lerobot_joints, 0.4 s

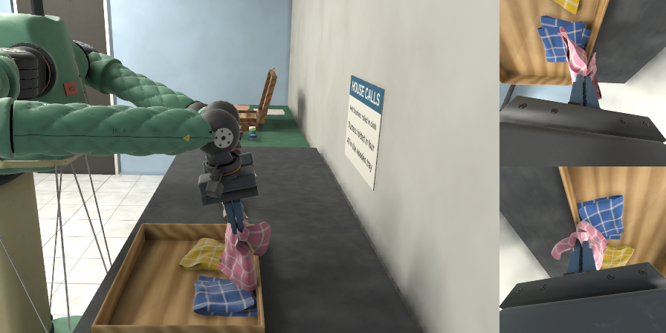R joints 84 83 -89 105 89 -72 -71, 699 -611 1042, 20 11 -97, -98 -3 -20, 3. L joints 70 -19 -74 69 54 -80 -9, 696 -533 1045, 21 -37 -91, 98 3 21, 3. Torso joints 756. Base. Camera 720 -1458 1431, 0 96 -29, 100 0 2
{"right_j1.pos": 83.6, "right_j2.pos": 83.1, "right_j3.pos": -88.5, "right_j4.pos": 104.8, "right_j5.pos": 89.3, "right_j6.pos": -72.1, "right_j7.pos": -71.2, "right_grip.pos": 3, "left_j1.pos": 69.8, "left_j2.pos": -18.9, "left_j3.pos": -73.7, "left_j4.pos": 69.3, "left_j5.pos": 54.0, "left_j6.pos": -79.5, "left_j7.pos": -8.7, "left_grip.pos": 3, "t1.pos": 756.4, "forward.pos": 0.0, "left.pos": 0.0, "turn_left.pos": 0.0}

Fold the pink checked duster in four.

{"right_j1.pos": 83.6, "right_j2.pos": 83.1, "right_j3.pos": -88.5, "right_j4.pos": 104.8, "right_j5.pos": 89.3, "right_j6.pos": -72.1, "right_j7.pos": -71.1, "right_grip.pos": 4, "left_j1.pos": 69.8, "left_j2.pos": -18.9, "left_j3.pos": -73.7, "left_j4.pos": 69.3, "left_j5.pos": 53.9, "left_j6.pos": -79.5, "left_j7.pos": -8.6, "left_grip.pos": 4, "t1.pos": 756.4, "forward.pos": 0.0, "left.pos": -0.1, "turn_left.pos": 0.0}
